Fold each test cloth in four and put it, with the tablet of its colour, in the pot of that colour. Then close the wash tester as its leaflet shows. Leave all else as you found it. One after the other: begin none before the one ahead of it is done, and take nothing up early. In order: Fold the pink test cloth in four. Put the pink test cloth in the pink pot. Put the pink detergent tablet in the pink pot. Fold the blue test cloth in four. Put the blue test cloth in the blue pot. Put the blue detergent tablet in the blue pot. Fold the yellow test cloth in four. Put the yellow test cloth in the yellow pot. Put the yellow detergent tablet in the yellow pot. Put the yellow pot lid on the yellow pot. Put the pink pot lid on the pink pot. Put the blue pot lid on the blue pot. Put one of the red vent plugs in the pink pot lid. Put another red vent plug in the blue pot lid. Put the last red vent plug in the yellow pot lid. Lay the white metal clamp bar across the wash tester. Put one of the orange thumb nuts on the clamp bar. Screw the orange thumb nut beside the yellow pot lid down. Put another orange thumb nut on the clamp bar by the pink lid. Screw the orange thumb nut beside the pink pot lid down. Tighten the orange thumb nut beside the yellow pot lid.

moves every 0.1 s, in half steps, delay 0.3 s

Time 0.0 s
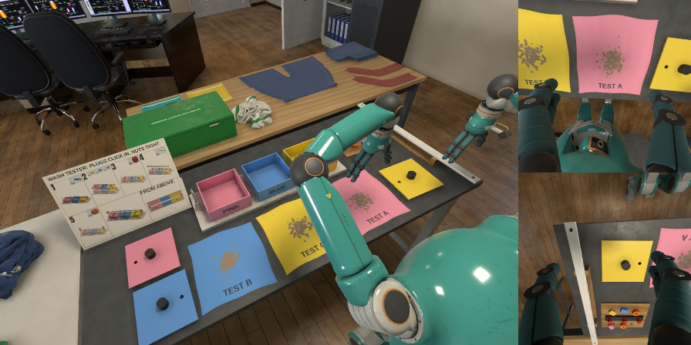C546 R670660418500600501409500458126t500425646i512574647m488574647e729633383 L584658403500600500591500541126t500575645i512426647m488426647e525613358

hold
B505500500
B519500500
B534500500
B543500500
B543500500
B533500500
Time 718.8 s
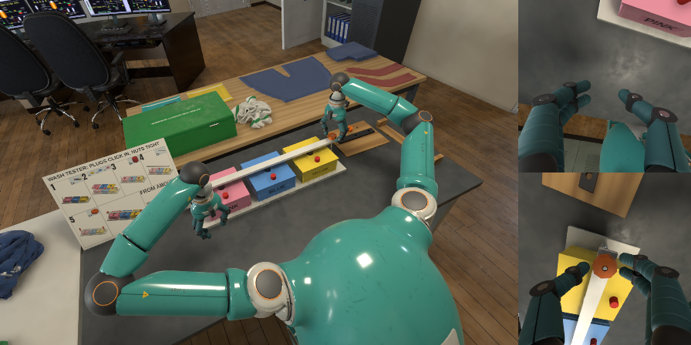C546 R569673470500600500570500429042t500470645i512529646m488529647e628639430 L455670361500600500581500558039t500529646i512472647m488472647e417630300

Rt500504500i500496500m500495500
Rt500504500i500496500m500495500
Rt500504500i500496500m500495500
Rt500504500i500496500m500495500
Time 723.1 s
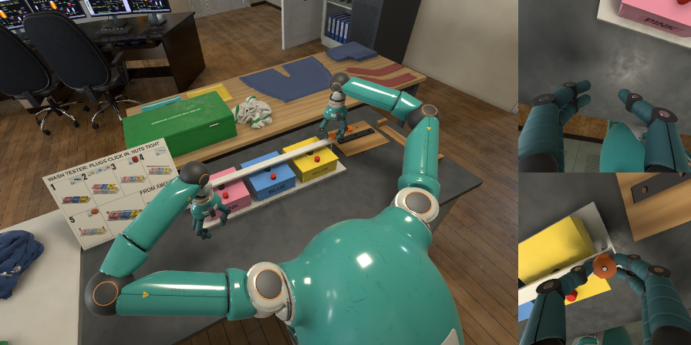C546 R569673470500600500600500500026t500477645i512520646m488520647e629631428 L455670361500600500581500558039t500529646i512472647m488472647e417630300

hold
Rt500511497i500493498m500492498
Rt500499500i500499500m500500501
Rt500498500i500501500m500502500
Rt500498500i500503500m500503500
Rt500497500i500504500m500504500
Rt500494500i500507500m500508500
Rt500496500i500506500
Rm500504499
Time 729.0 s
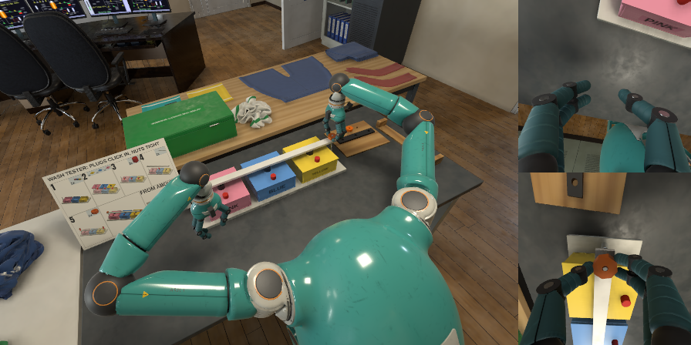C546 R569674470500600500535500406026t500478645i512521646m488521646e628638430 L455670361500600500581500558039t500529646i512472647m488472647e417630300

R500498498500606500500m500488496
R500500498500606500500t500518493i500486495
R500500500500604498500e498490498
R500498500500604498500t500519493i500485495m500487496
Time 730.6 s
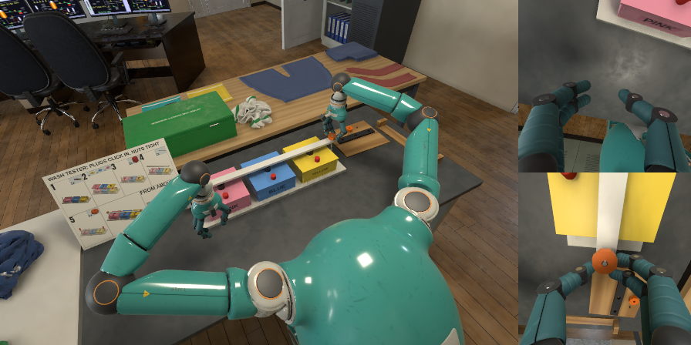C546 R571674471501600500465500594020t500479645i512523646m488511643e629633428 L456670362500600500581500558039t500529646i512472647m488472647e417630300

R490500502502606502500i500484495m500490496e498490498
R486500505502608502500i500482494m500494497
R484500509502608502500
R490500510502606500500
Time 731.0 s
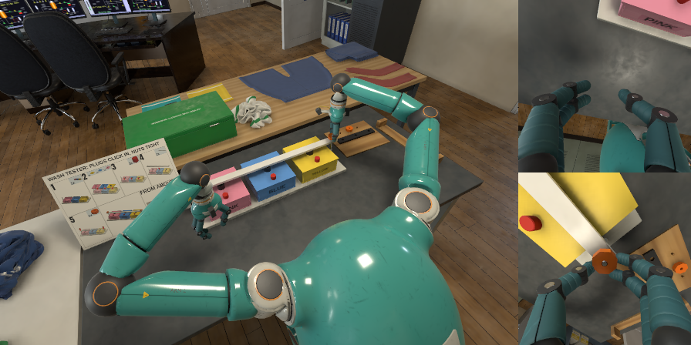C546 R571674469501600499540500592021t500479645i512522647m488511643e630632428 L456670361500600500581500558039t500529646i512472647m488472647e417630300

R494500510502606500500i500484495m500490497
R498502506502608500500i500485495m500487496e496492500
R500502504502584500500i500486495m500484494
R500502506502542500500
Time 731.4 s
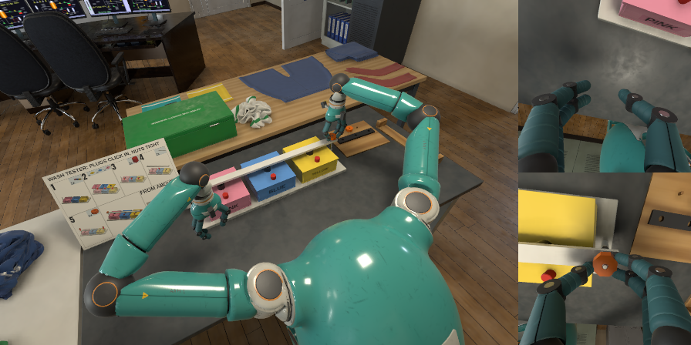C546 R569674469500600500593500537025t500478645i512521647m488518645e628632428 L455670361500600500581500558039t500529646i512472647m488472647e417630300

R502502508500514500500
hold
hold
Rt500516494i500489497m500488496
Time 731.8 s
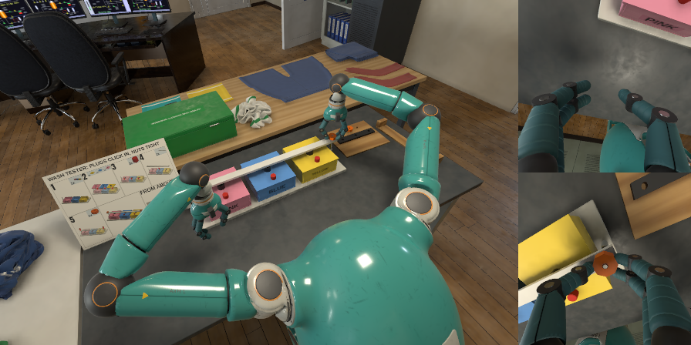C546 R568674469500600500600500501025t500478645i512521647m488518645e629631428 L455670361500600500581500558039t500529646i512472647m488472647e417630300

Rt500505498i500496499m500496499
Rt500499500i500501500m500501500
Rt500498500i500502500m500502500
Rt500498500i500503500m500503500
Rt500498500i500505500m500503500
Rt500495500i500506500m500508501
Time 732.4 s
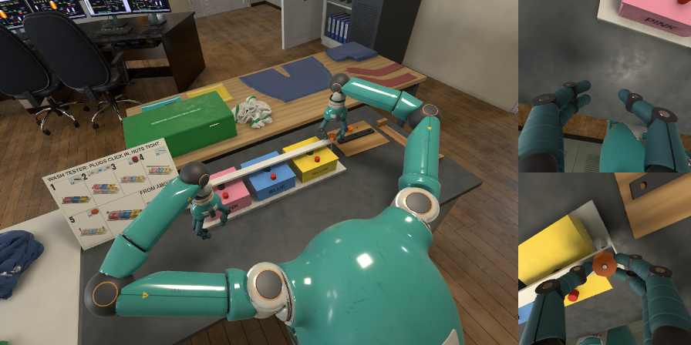C546 R569674469500600500600500500030t500475646i512522647m488521645e629631428 L455670361500600500581500558039t500529646i512472647m488472647e417630300

Rt500495500m500507501
Rt500497500
hold
R500500500500492500500
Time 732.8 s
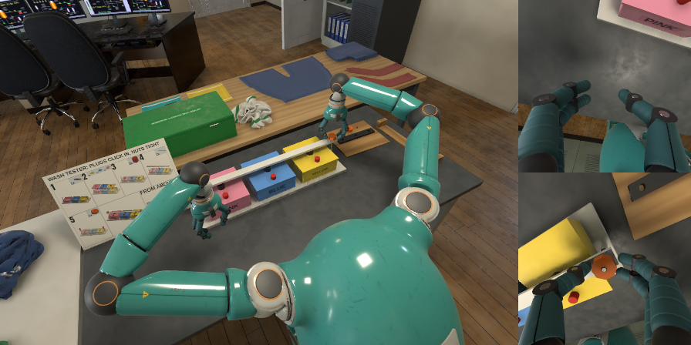C546 R569674470500600500600500499041t500470646i512528647m488527646e629631428 L455670361500600500581500558039t500529646i512472647m488472647e417630300

R500498500500456500500
R500498500500418500500
R500500500500400500500e500500500
R500500500500396500500
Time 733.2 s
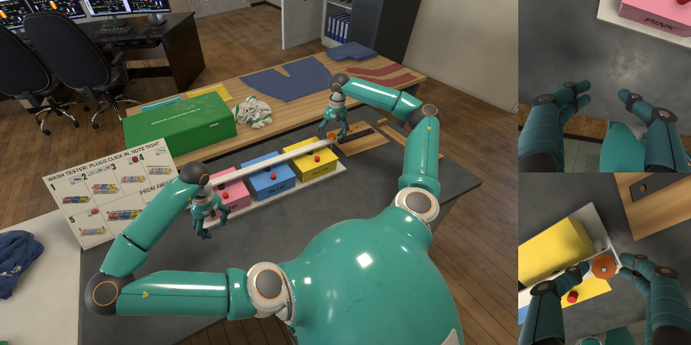C546 R569674470500600500599500513043t500469646i512529647m488529646e629631428 L455670361500600500581500558039t500529646i512472647m488472647e417630300

R500498500500396502500
R500502500498396500500
R500500500500396500500
R498500500500404502500e500500500
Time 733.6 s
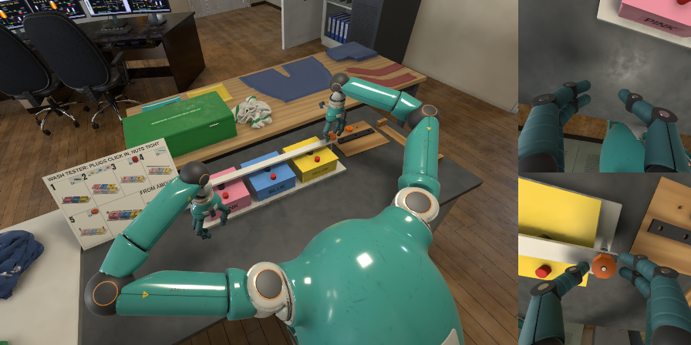C546 R569674470500600500562500578043t500469646i512529647m488529646e629632428 L455670361500600500581500558039t500529646i512472647m488472647e417630300

R500500500500440500500
R500500500500478500500
R500500500
hold
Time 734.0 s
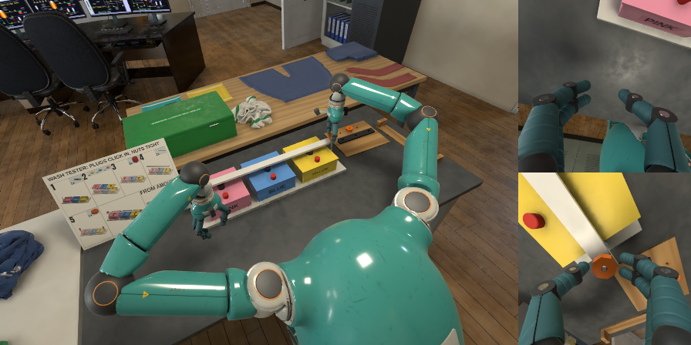C546 R569674470500600500503500600043t500469646i512529647m488529646e628633429 L455670361500600500581500558039t500529646i512472647m488472647e417630300

hold
R500498500500512500500
R500496500500524500500
R500496500500528500500
R500496500500526500500
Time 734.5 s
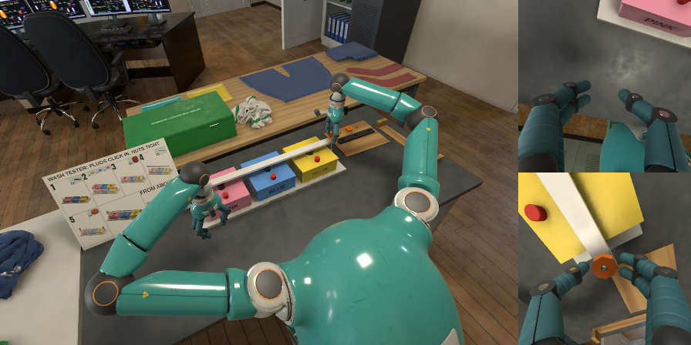C546 R569674470500600500502500600043t500469646i512529647m488529646e629633428 L455670361500600500581500558039t500529646i512472647m488472647e417630300

R500496500500526500500
R500496500500526500500
R500498500500516500500
hold
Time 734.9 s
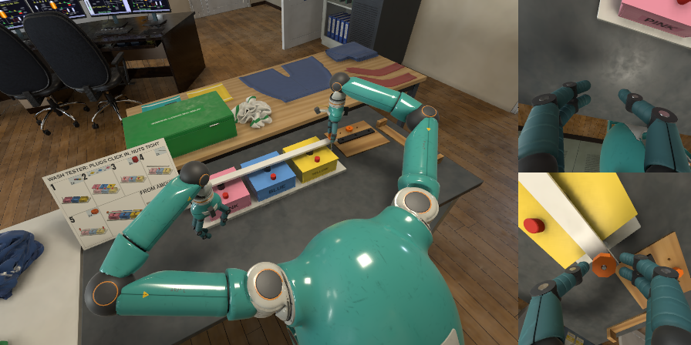C546 R569673470500600500522500598043t500469646i512529647m488529646e628633428 L455670361500600500581500558039t500529646i512472647m488472647e417630300

hold
hold
hold
R500502500t500501500
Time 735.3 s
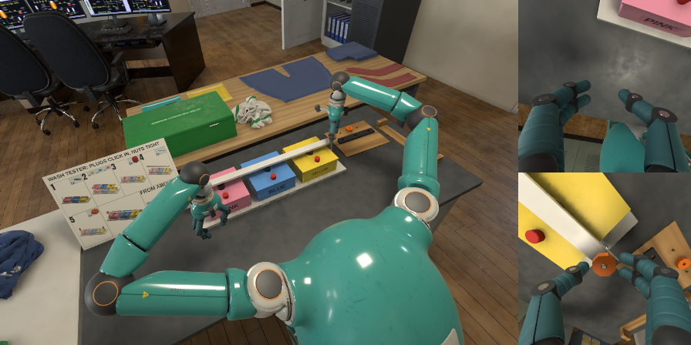C546 R569672470500600500531500595043t500469646i512529647m488529646e628632428 L455670361500600500581500558039t500529646i512472647m488472647e417630300

R500506500500498498500
R500506500
R500506500500498500500
hold
Rt500506500i500495500m500496501
hold
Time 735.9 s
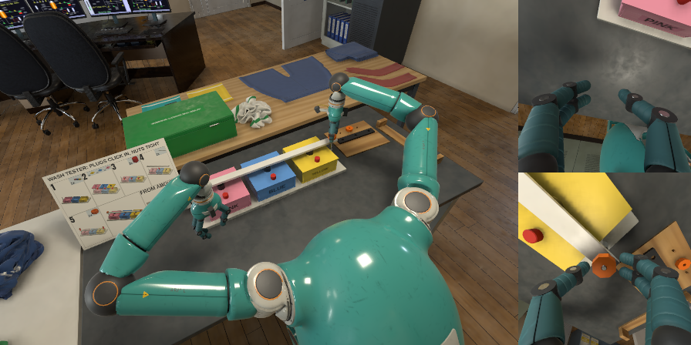C546 R569674470500600500530500595042t500470646i512529647m488529646e628633429 L455670361500600500581500558039t500529646i512472647m488472647e417630300

Rt500506500i500495500m500495500
Rt500506500i500495500m500494500
Rt500501500i500495500m500494500
Ri500495500m500494500
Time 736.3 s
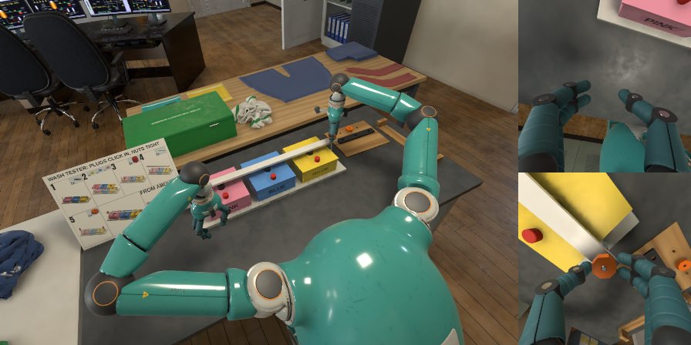C546 R569674470500600500530500595033t500475646i512525647m488525647e628633429 L455670361500600500581500558039t500529646i512472647m488472647e417630300

Rt500503499i500499499m500499499
Rt500515495i500492497m500492497
Rt500526490i500484494m500484494
R500500500t500532484i500478491m500478491
R500500502500496500500t500530485
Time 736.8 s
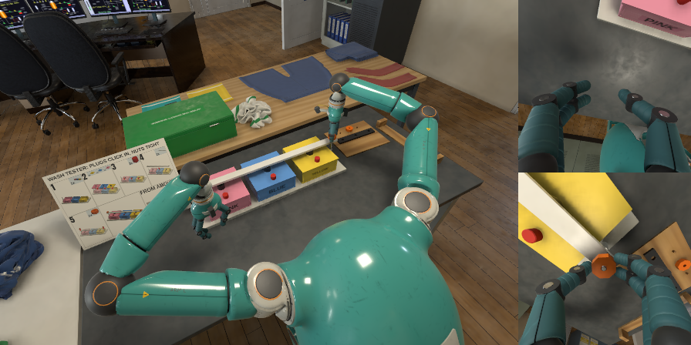C546 R569674470500600500530500595028t500476646i512521646m488520647e628633429 L455670361500600500581500558039t500529646i512472647m488472647e417630300

R500498502500486500500m500478491
R500498502500474500500
R500498502500462500500
R500498502500444502500e500498500
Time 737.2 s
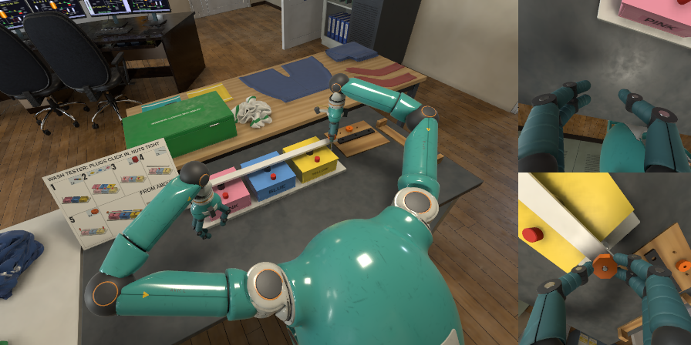C546 R569674470500600500526500597025t500478645i512520646m488520646e628633429 L455670361500600500581500558039t500529646i512472647m488472647e417630300

R500498502500422502500
R500498502500408500500
R500498502500404500500
R500498502498404500500e498498500
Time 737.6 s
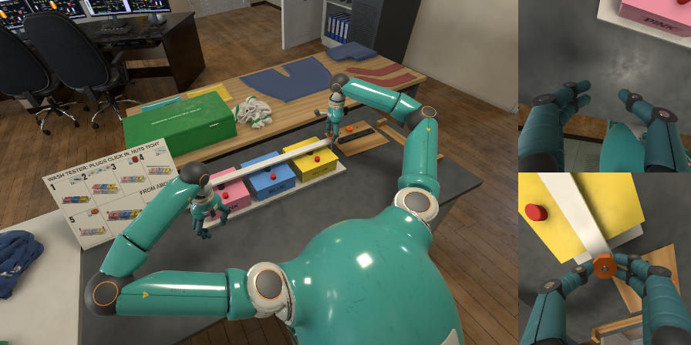C546 R569674470500600500485500599025t500478645i512520646m488520646e629633429 L455670361500600500581500558039t500529646i512472647m488472647e417630300

R500498502498402502500
R500498502500402502500
R500498502500404500500
R500498500500404500500
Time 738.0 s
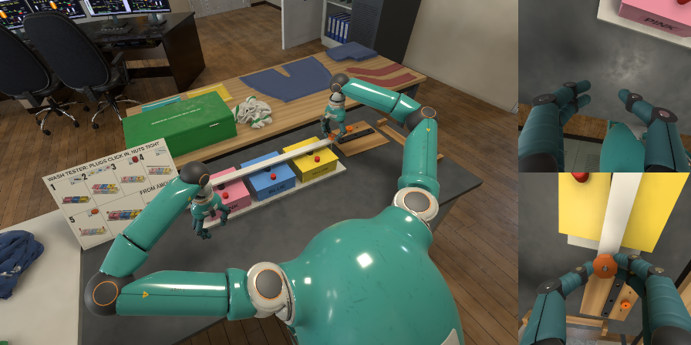C546 R569674470500600500423500564025t500478645i512520646m488520646e629634429 L455670361500600500581500558039t500529646i512472647m488472647e417630300

R498498500500404500500
R498498500500404500500e498498500
R500498500498404500500
R500498500498404500500
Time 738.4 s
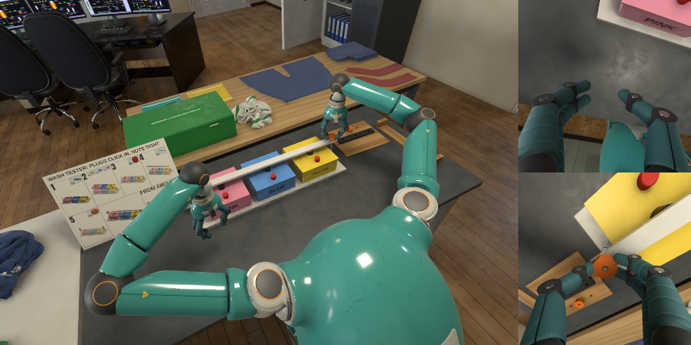C546 R569674470500600500400500498024t500479645i512520646m488520646e629636429 L455670362500600500581500558039t500529646i512472647m488472647e417630300

R500498500500404500500
R500498500500404500500
R500498498500404500500e500500500
R500498498500404500500
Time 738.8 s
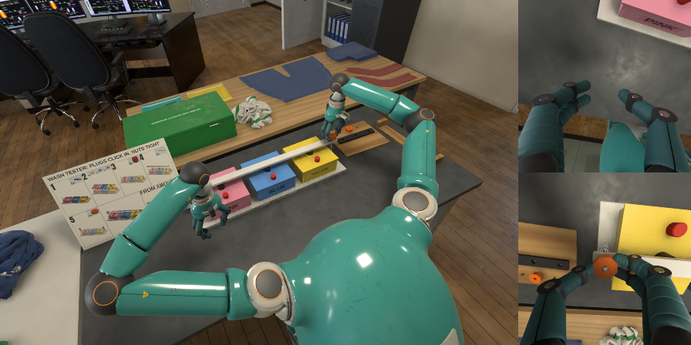C546 R569674470500600500426500432024t500479645i512520646m488520646e628636430 L455670362500600500581500558039t500529646i512472647m488472647e417630300

R500498498500404500500
R500498500500404500500
R500498498500404500500e500500500
R502498498500404500500
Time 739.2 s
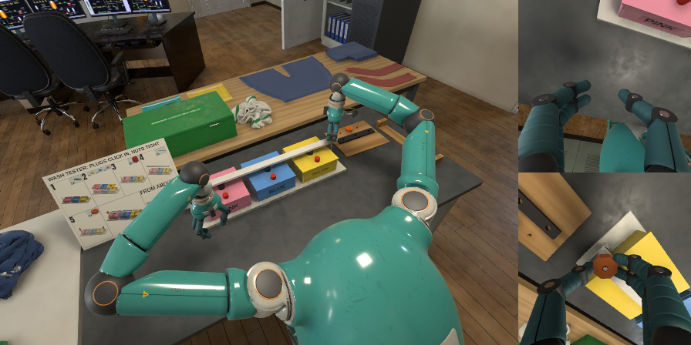C546 R569674470500600500489500401024t500479645i512520646m488520646e628637430 L455670362500600500581500558039t500529646i512472647m488472647e417630300

R502498500500404500500
R502498500500426500500
R502498500500464500500
hold
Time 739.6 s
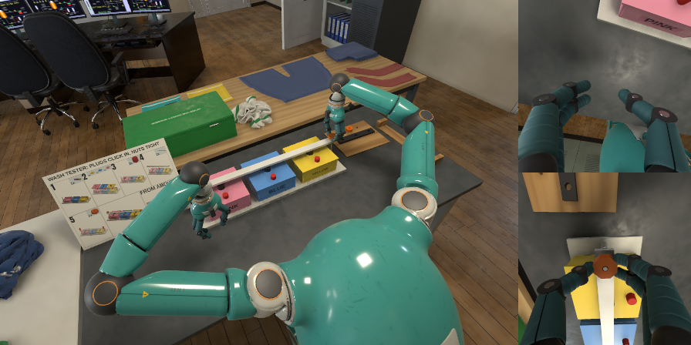C546 R568674470500600500558500418024t500479645i512520646m488520646e628638430 L455670362500600500581500558039t500529646i512472647m488472647e417630300

hold
Rt500522491i500483494m500483494
Rt500508497i500494498m500494498
Rt500499500i500501500m500501500
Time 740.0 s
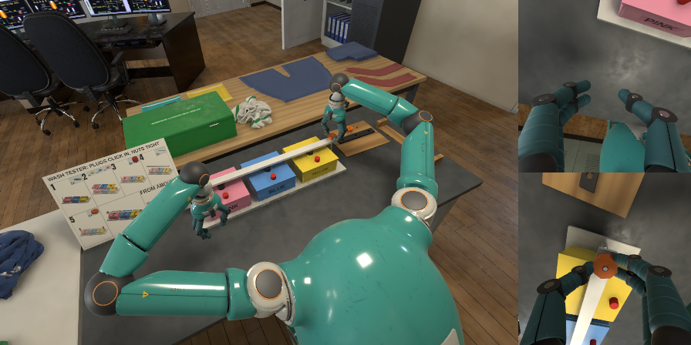C546 R568674470500600500570500429028t500476645i512522646m488521646e628639430 L455670361500600500581500558039t500529646i512472647m488472647e417630300

Rt500498500i500502500m500502500
Rt500498500i500503500m500503500
Rt500497500i500504500m500504500
Rt500494500i500506500m500507500
hold
Rt500497500m500503500
Rm500501500
hold
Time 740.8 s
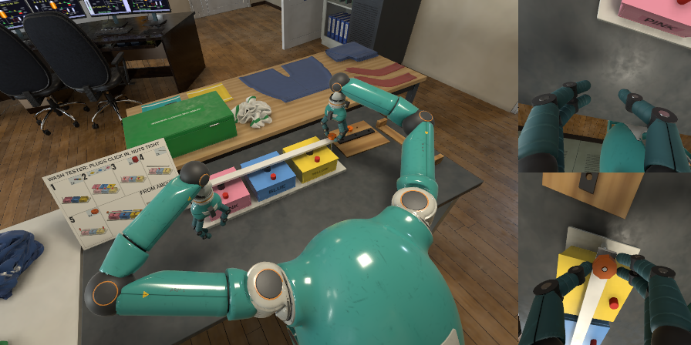C546 R569673470500600500570500428038t500471645i512527646m488527647e628638430 L455670361500600500581500558039t500529646i512472647m488472647e417630300

R500496500
R500490500
R498488500
R500490498
R500494500
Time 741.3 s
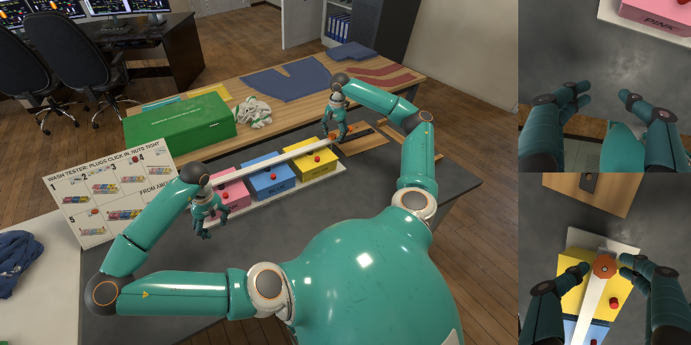C546 R569673470500600500570500428042t500470645i512529646m488529647e628638430 L455670361500600500581500558039t500529646i512472647m488472647e417630300

hold
R500500500
hold
hold
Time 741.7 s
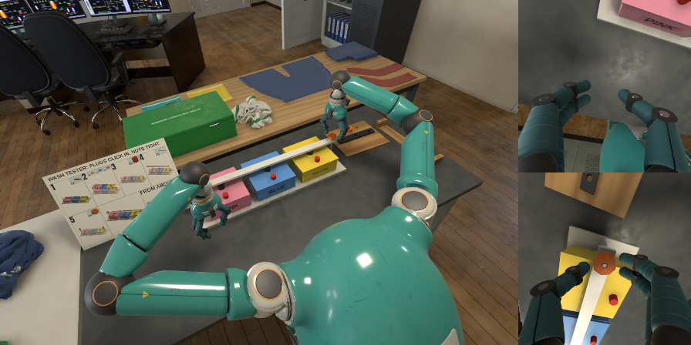C546 R569671470500600500570500428042t500470645i512529646m488529647e627638430 L455670361500600500581500558039t500529646i512472647m488472647e417630300

L496496510i500501500m500501500
L491492522500502500500t500497500i500503500m500503500
L484488541500506500500t500494498i500504499m500504499e501490528
L475484559502508500500t500497500i500503500m500503500
L468482575502508500500i500501500
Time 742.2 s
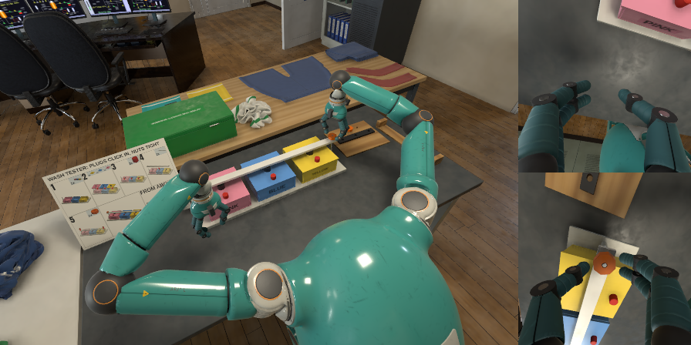C546 R569671470500600500570500428042t500470645i512529646m488529647e627638430 L454669364500600500582500558038t500528646i512473647m488473647e417629302

L466484584500508500500t500496499i500504499m500504499
L464488588500510500500t500497500i500503500m500503500
L464494588502510500500t500496500i500508500m500508500
L464498590502508502500t500497501i500503501m500503501
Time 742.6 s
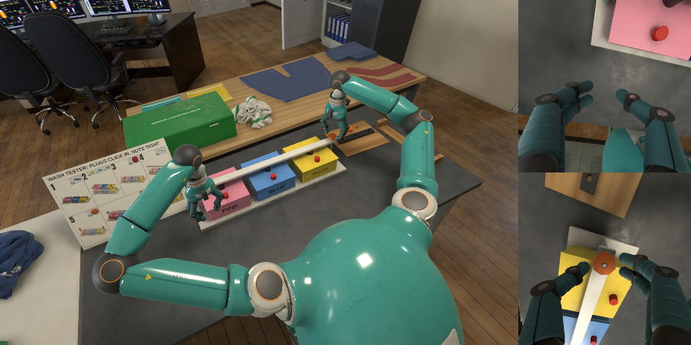C546 R569671470500600500570500428042t500470645i512529646m488529647e627638430 L448666379501600500585500553030t500524645i512476646m488476646e418628314

L464502588502508502500t500493500i500504500m500504500e519498569
L468506581502508502500t500496500i500504500m500505500e521498565
L473508569502508502500t500495500i500505500e520502553
L482508547t500496500i500504500m500505500
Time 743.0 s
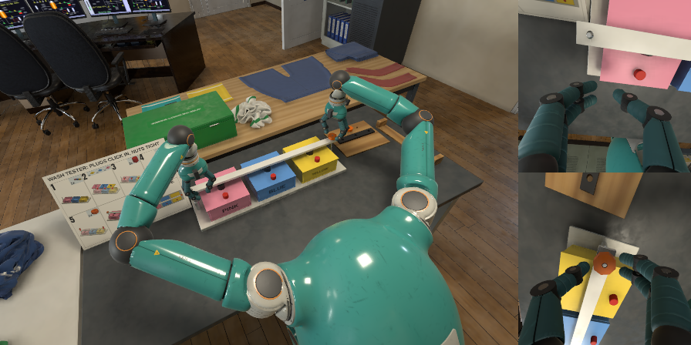C546 R569671470500600500570500428042t500470645i512529646m488529647e627638430 L440665399501600500588499547020t500519645i512482647m488482647e421628330

L489504529t500496500i500505500m500504500
Lt500495498i500504499m500504499
L498500504500502500500t500499500i500502500m500502500
L500500500t500494498i500504498m500505498
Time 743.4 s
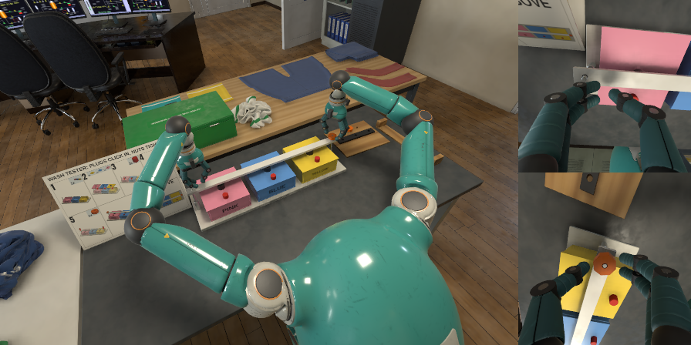C546 R569671470500600500570500428042t500470645i512529646m488529647e627638430 L436666410500600500590500543009t500513645i512487646m488487646e424629339

Lt500502501i500499500m500499500
Lt500495498i500505498m500504498
Lt500503501i500499501m500498501
Lt500502501
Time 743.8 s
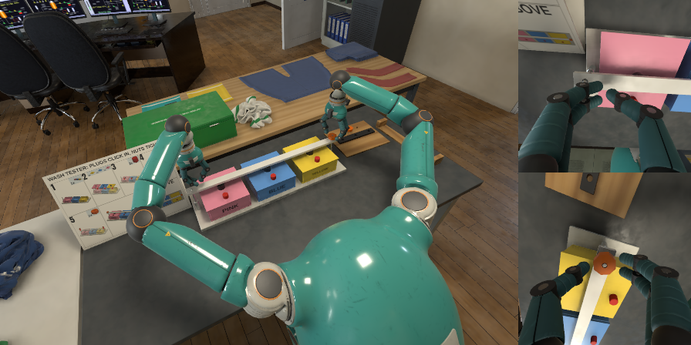C546 R569671470500600500570500428042t500470645i512529646m488529647e627638430 L436666410500600500590500543003t500510644i512490645m488490645e425629339

hold
L500502500
L498506500
L498512500
L498516500
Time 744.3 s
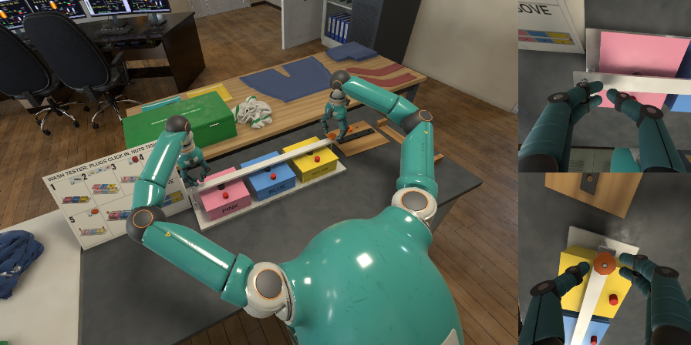C546 R569671470500600500570500428042t500470645i512529646m488529647e627638430 L436666410500600500590500543005t500512645i512490646m488489646e425629339

L498518502
L498516502
L498514500
L500512500
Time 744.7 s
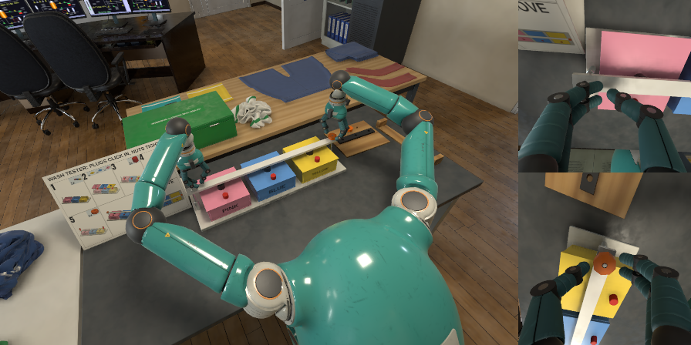C546 R569671470500600500570500428042t500470645i512529646m488529647e627638430 L435670410500600500590500543005t500512645i512490646m488489646e424630339

L500510500
L500506500
L500506500
L500508500
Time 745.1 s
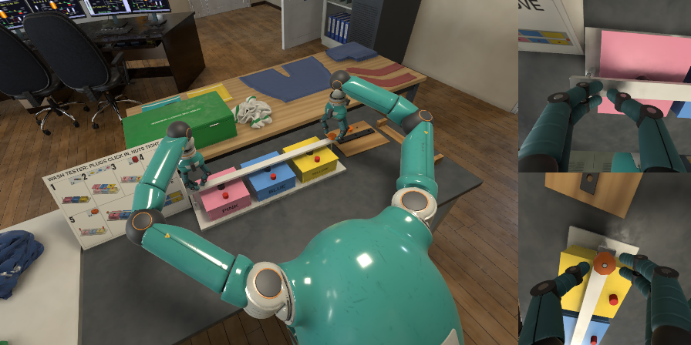C546 R569671470500600500570500428042t500470645i512529646m488529647e627638430 L435672410500600500590500543005t500512645i512490646m488489646e423631339

L500510500i500499501
L498512500
L498514500m500499501
L500516500t500501501
hold
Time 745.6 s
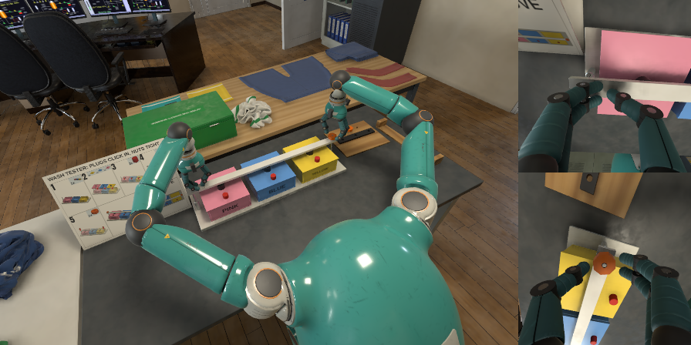C546 R569671470500600500570500428042t500470645i512529646m488529647e627638430 L435672410500600501590500543005t500512645i512490646m488489646e423631339

hold
Lm500500501
hold
hold
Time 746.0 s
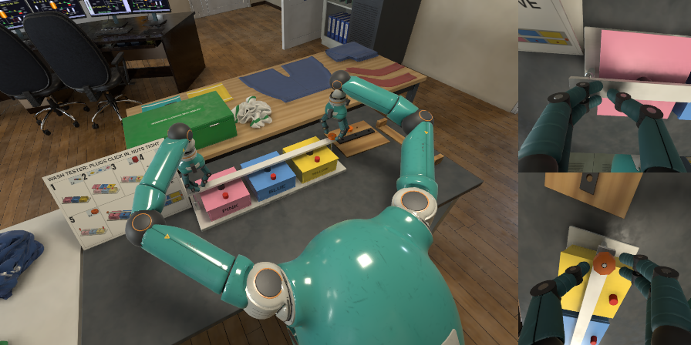C546 R569671470500600500570500428042t500470645i512529646m488529647e627638430 L435673410500600501590500543005t500512646i512489646m488489647e423632338

R498500502500542500500e500492498 Li500499501
R500500502500586500500
R500502500500604500500
R500504500500604500500e502494498 Li500498501
R500502502500604498500
R498500502500604498500
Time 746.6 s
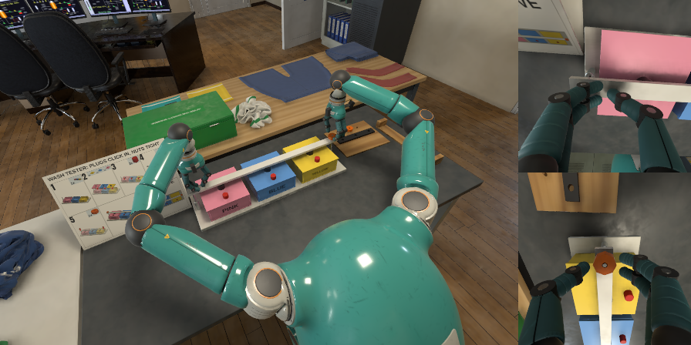C546 R569671470500600500526500403042t500470645i512529646m488529647e627637430 L435673410500600501590500543005t500512646i512490647m488489647e423632338

R498502500500604500500
R500502500500604500500e504494496
R500502502500604500500
R498500502500604500500 Li500497501
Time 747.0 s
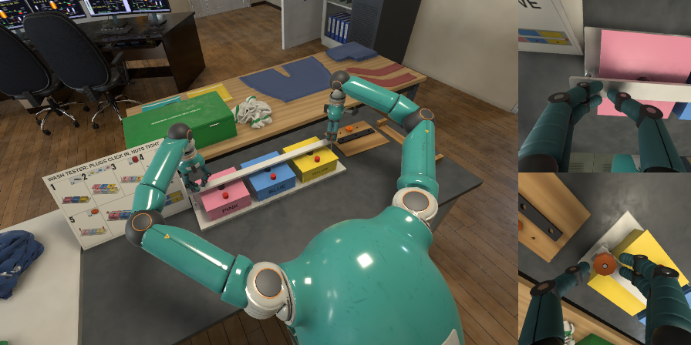C546 R569671470500600500450500413042t500470645i512529646m488529647e628636430 L435673410500600501590500543005t500512646i512490647m488489647e423632338

R498502500500604498500e500494498
R500502500500604498500 Lm500499501
R500500502500604500500 Lt500501500
R500502502500604500500e502496498
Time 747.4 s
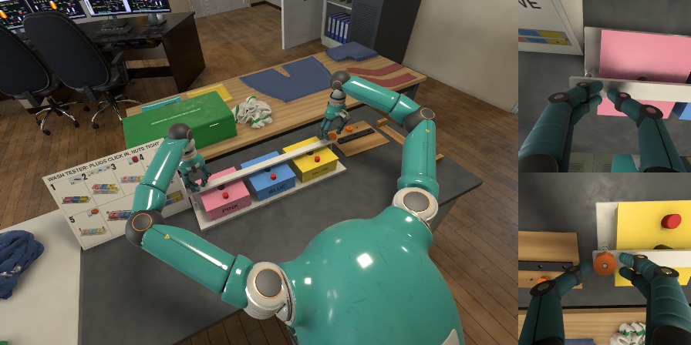C546 R569672470500600500403500474042t500470645i512529646m488529647e628635430 L435673410500600500590500543005t500512646i512490647m488489647e423632338

R500502500500604500500
R500502500500604498500
R500502500500604498500e500494498
R498502502502604500500
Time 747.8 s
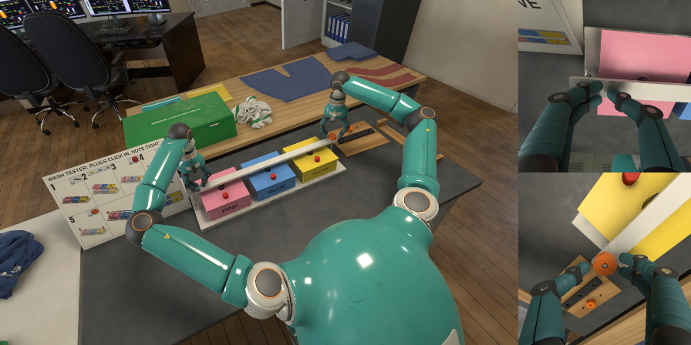C546 R569672470500600500414500550042t500470645i512529646m488529647e628634429 L435673410500600500590500543006t500512645i512490647m488489647e423631338

R498500502502604500500 Li500496501
R500502500500604500500e500492498 Lm500498501
R500502500500604500500
R500502502500604500500
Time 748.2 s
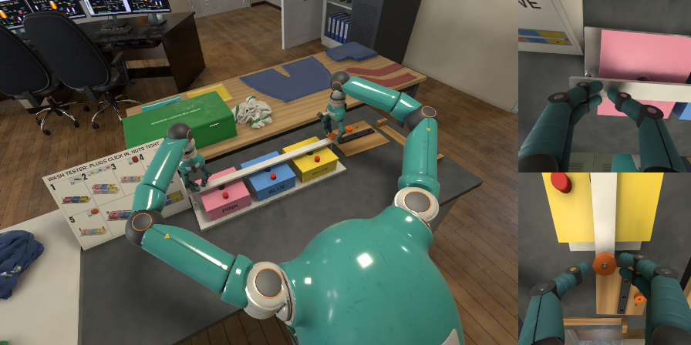C546 R569672470500600500474500597042t500470645i512529646m488529647e628633429 L435673410500600500590500543006t500512645i512489647m488489647e423632338

R500502502500604498500 Lt500499500
R498502500500604498500e500490496 Lt500499500
R498500500500604500500
R500500500500604500500 Lt500501500
